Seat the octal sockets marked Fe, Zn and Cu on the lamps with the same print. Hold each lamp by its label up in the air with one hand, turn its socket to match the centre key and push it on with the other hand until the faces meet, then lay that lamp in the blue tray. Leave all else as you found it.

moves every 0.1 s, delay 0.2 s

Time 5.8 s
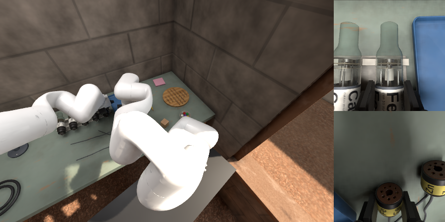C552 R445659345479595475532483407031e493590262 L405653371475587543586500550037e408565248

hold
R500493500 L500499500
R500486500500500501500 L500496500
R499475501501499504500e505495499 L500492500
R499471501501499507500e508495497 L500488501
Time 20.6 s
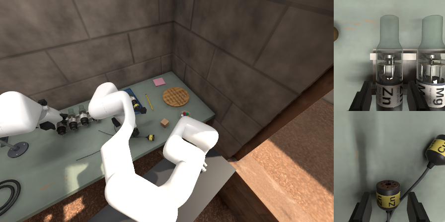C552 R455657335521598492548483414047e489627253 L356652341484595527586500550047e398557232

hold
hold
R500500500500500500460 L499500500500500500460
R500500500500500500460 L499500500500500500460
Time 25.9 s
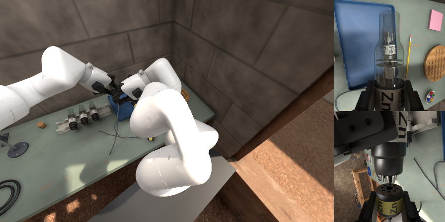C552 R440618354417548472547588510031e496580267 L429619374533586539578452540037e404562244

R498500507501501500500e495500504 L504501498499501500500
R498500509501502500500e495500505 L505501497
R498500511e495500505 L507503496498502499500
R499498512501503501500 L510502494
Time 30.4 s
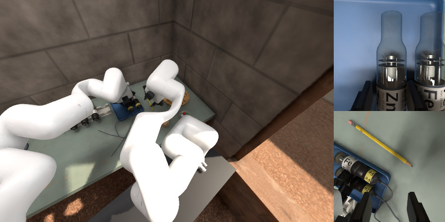C552 R475639372462590521570543443047e485614258 L435657387491595530585491553044e418583266

R500500500
R501500499500501499500 L500496499
R501501496499503498500 L499489499
R500502490498506496500 L495477497499500499500
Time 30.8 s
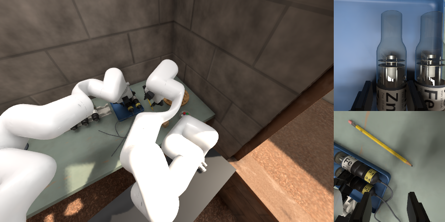C552 R475639372463590521570543443047e485614258 L435657387491595530585491553044e418583266

R500503485496510493500 L489466494496500499500
R500504480495512491500e504525493 L479464489494500498500
R501504478494514489500e499533499 L470470484492501497500
R501505477494515489500e495535504 L459484477489501496500
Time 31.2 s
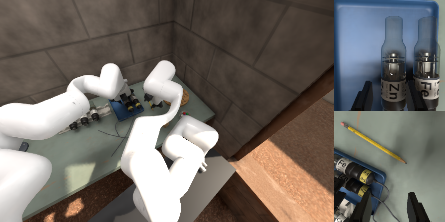C552 R475640368469593521567537436047e487618256 L433650385492596528585492553044e417580264

R501504477494515488500e494532507 L453494474489501496500
R502505476493515489500e495526507 L450499471489501496500
R501504476493515489500e498516504 L448503470488502496500
R501505476493516489500e500508502 L447502471488501495503
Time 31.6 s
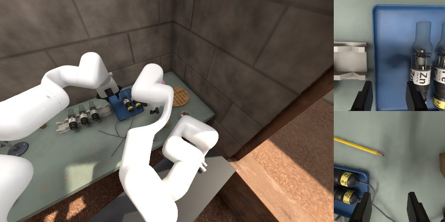C552 R476642359487597519557523421047e486631256 L419641377496599517585495553044e410576261

R500504476493515488500e500504500 L449501471489501495503
R501504476493515488500 L450501472489501496500
R501504476493515489500 L452502473489501497500
R501505476493516489500 L460503477491501497500
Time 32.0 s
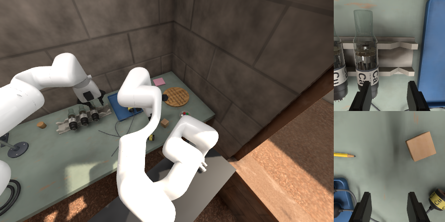C552 R476643350505599512541509409047e486637257 L398642366502600502586497552047e402573258

R500504475493515489500e501493498 L470501483494501498500
R500504475493515489500e502489496 L484500491496501498500
R501504476493515489500e503484495 L494500497
R500504477494515489500e504481494
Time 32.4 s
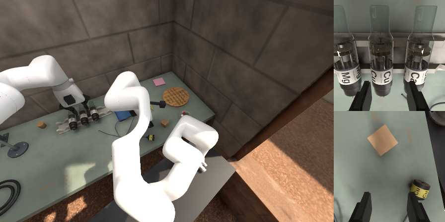C552 R477645340521598500521496402047e487636256 L382642357506599490586500550047e396574258

R500503477494514489500e503484496
R500503481495512491500e500491499
R500502487496508494500
R500501492498505497500
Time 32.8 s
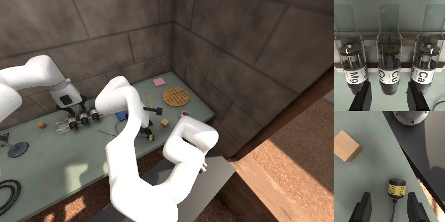C552 R477646331534593487500486401047e488630254 L380642356507599488587500550047e395575259

hold
hold
hold
R500504500 L500504500
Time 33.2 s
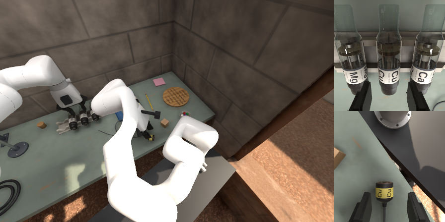C552 R477647327538590481491483402047e488630254 L380643356507599488587500550047e395575259

R500510501e504499496 L500510500
R501517501499500499500 L500518499
R501521500 L499522499
R500523500e502523501 L499522500500499500500
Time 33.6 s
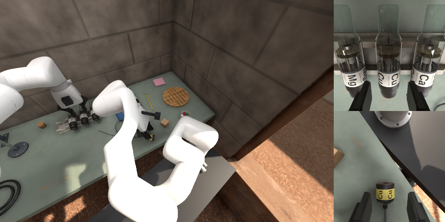C552 R477649327538590481490483402047e488630254 L380644356507599488587500550047e395575259

R500520500e500529504 L499519500
R500514500e499523505 L500513501
R500507500 L500508500
hold
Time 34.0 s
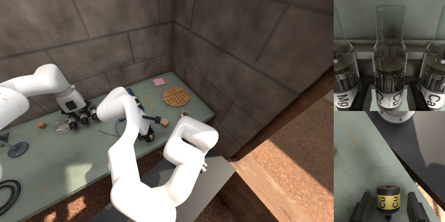C552 R477658327539590480490482402047e489637254 L380653356507599488586500551047e395576259

hold
hold
R500500500500500500460 L500500500500500501460
R500500500500500500460 L500500500500500501460
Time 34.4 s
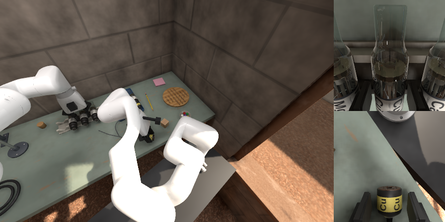C552 R477659327539590480490482402047e489639255 L380654356507599488586500551047e395576259

R500500500500500500460 L501500500500500500460
R500500500500500500464 L500500499500500500490
L500500500500500500490
L500500500500500500490
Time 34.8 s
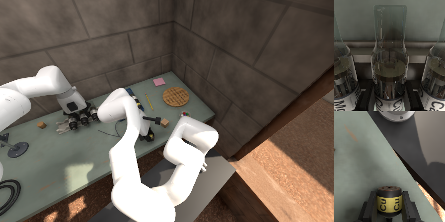C552 R477659327539590480490482402031e489639254 L380654356507599488586500551037e395576259

hold
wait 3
R500494500e501490497 L500499500
R500486500e500482496 L500498500
R500477500499498499500e499472496 L500496500
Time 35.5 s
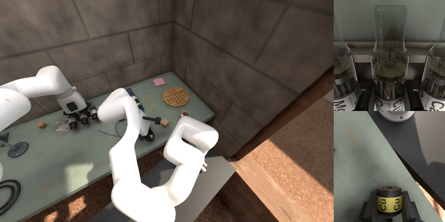C552 R477659327539590480490482402031e489639255 L380654356506599488586500551037e395576259

R500473500498495496500 L500494500
R498475501496490493500 L500491500
R496481503495487490500 L500490500
R493488505494485489500 L501488501501500499500
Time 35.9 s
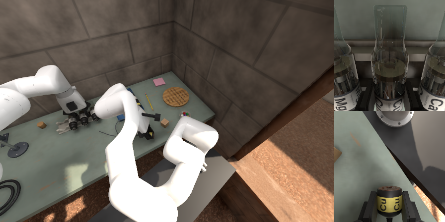C552 R477651327541589480493481402031e489630254 L380653356507599488586500551037e395576259

R490492506493484489500 L502487501
R488494507493484489500 L503486501501500498500
R487495507493484489500 L505486502501500498500
R487495507493484489500 L507487503501500498500
